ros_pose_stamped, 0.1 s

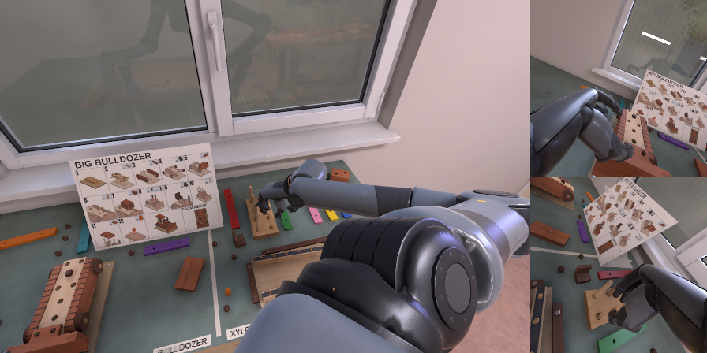R 352 -519 108, 1 0 -100, 100 1 1, 24, tips 17 26 123, 25 67 125, 6 67 124, -13 40 67. L 642 97 135, -12 -88 -46, -97 21 -15, 35, tips 17 -11 123, 27 -81 125, 6 -44 75, -13 -41 67. Base. Head -58 42. Camera 95 -71 727, 39 -63 -67, -85 -53 0
right_pose: {position: {x: 0.3517, y: -0.5193, z: 0.1081}, orientation: {x: 0.705, y: 0.709, z: 0.002, w: 0.002}}
right_gripper: {position: 0.0241}
right_thumb: {thumb_x: 0.0169, thumb_y: 0.0263, thumb_z: 0.1234}
right_index: {index_x: 0.0253, index_y: 0.0670, index_z: 0.1246}
right_middle: {middle_x: 0.0056, middle_y: 0.0670, middle_z: 0.1242}
right_ring: {ring_x: -0.0131, ring_y: 0.0402, ring_z: 0.0672}
left_pose: {position: {x: 0.6419, y: 0.0971, z: 0.1350}, orientation: {x: 0.507, y: -0.688, z: 0.374, w: 0.361}}
left_gripper: {position: 0.0347}
left_thumb: {thumb_x: 0.0172, thumb_y: -0.0109, thumb_z: 0.1232}
left_index: {index_x: 0.0266, index_y: -0.0806, index_z: 0.1250}
left_middle: {middle_x: 0.0056, middle_y: -0.0437, middle_z: 0.0745}
left_ring: {ring_x: -0.0131, ring_y: -0.0406, ring_z: 0.0669}
base: {forward: 0.0000, left: 0.0000, turn_left: 0.000}
head: {pan: -1.011, tilt: 0.732}

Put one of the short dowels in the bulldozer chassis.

right_pose: {position: {x: 0.3517, y: -0.5198, z: 0.1041}, orientation: {x: 0.708, y: 0.707, z: 0.001, w: 0.002}}
right_gripper: {position: 0.0244}
right_thumb: {thumb_x: 0.0166, thumb_y: 0.0265, thumb_z: 0.1234}
right_index: {index_x: 0.0255, index_y: 0.0663, index_z: 0.1246}
right_middle: {middle_x: 0.0056, middle_y: 0.0662, middle_z: 0.1242}
right_ring: {ring_x: -0.0131, ring_y: 0.0403, ring_z: 0.0669}
left_pose: {position: {x: 0.6418, y: 0.0972, z: 0.1350}, orientation: {x: 0.507, y: -0.688, z: 0.374, w: 0.361}}
left_gripper: {position: 0.0351}
left_thumb: {thumb_x: 0.0168, thumb_y: -0.0104, thumb_z: 0.1232}
left_index: {index_x: 0.0262, index_y: -0.0802, index_z: 0.1249}
left_middle: {middle_x: 0.0056, middle_y: -0.0433, middle_z: 0.0749}
left_ring: {ring_x: -0.0132, ring_y: -0.0406, ring_z: 0.0670}
